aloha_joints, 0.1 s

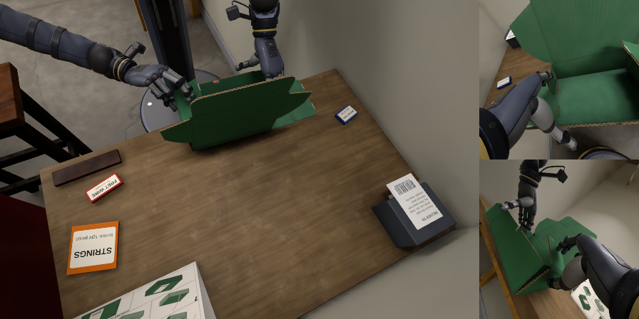R joints 17 48 -75 104 76 34 -54, 435 -75 89, 70 40 -59, 33 55 76, 63, tips 15 8 124, 24 86 125, 6 86 125, -10 40 66, -21 39 60. L joints -5 16 -19 116 6 -69 46, 443 127 61, 1 -34 -94, -97 -23 8, 96, tips 15 28 114, 22 -122 114, 3 -124 115, -13 -122 112, -28 -117 92. Torso joints 803. Base. Camera 844 -111 631, -35 19 -92, 39 92 5
[-0.092, 0.278, -0.339, 2.031, 0.105, -1.201, 0.800, 1.00, 0.015, 0.028, 0.114, 0.022, -0.122, 0.114, 0.003, -0.124, 0.115, -0.013, -0.122, 0.112, -0.028, -0.117, 0.092, 0.301, 0.846, -1.312, 1.815, 1.330, 0.589, -0.935, 0.66, 0.015, 0.008, 0.124, 0.024, 0.086, 0.125, 0.006, 0.086, 0.125, -0.010, 0.040, 0.066, -0.021, 0.039, 0.060, 0.803, 0.000, 0.000, 0.000]

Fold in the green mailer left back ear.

[-0.088, 0.276, -0.338, 2.024, 0.123, -1.222, 0.800, 1.00, 0.015, 0.028, 0.114, 0.020, -0.123, 0.113, 0.005, -0.120, 0.117, -0.012, -0.122, 0.112, -0.029, -0.119, 0.091, 0.302, 0.845, -1.311, 1.814, 1.331, 0.587, -0.935, 0.66, 0.015, 0.008, 0.124, 0.024, 0.085, 0.125, 0.006, 0.085, 0.125, -0.010, 0.041, 0.065, -0.021, 0.039, 0.060, 0.803, 0.000, 0.000, 0.000]
